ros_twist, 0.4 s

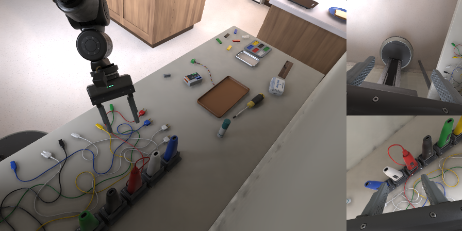R 319 -627 223, -8 -63 -77, -95 29 -14, 64. L 385 -42 442, 0 0 -100, 0 -100 0, 110. Camera 117 -958 735, 50 40 -77, 74 -66 13

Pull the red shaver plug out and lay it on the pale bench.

right_twist: {linear: {x: -0.054, y: -0.069, z: -0.061}, angular: {x: -0.26, y: 0.22, z: 0.55}}
right_gripper: {position: 0.064}
left_twist: {linear: {x: 0.000, y: 0.000, z: 0.000}, angular: {x: 0.00, y: 0.00, z: 0.00}}
left_gripper: {position: 0.110}
